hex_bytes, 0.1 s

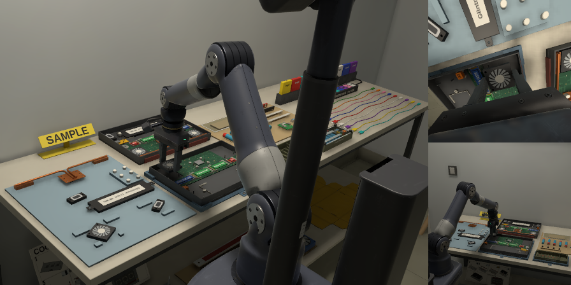R -62 749 1352, 0 100 0, -72 0 69, 55. Base. Camera 809, 5 44 90, 99 -10 0

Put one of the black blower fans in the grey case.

7F880781B80080080097E800800800
